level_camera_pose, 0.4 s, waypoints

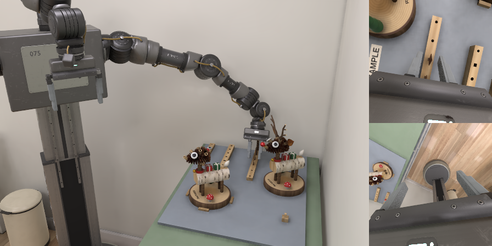R -297 309 906, 0 100 0, -90 0 -44, 110. L 298 741 1387, -16 87 -47, -95 0 31, 35. Base. Camera 1662, -1 38 92, 100 2 0
R426577476500600500410500456110 L574685597484587453405500531035 B500500500

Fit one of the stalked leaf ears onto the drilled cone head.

L574685597484587453405500531025
